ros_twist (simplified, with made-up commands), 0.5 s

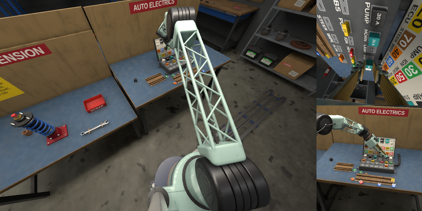R 1188 -129 953, 32 -60 -74, 88 47 0, 26. Base. Camera 52 203 1585, 57 -5 -82, -9 -100 0

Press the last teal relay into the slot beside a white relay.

twist: {linear: {x: 0.000, y: 0.000, z: -0.014}, angular: {x: -0.02, y: 0.00, z: 0.00}}
gripper: {position: 0.017}
cmd_vel: {linear: {x: 0.000, y: 0.000}, angular: {z: 0.000}}
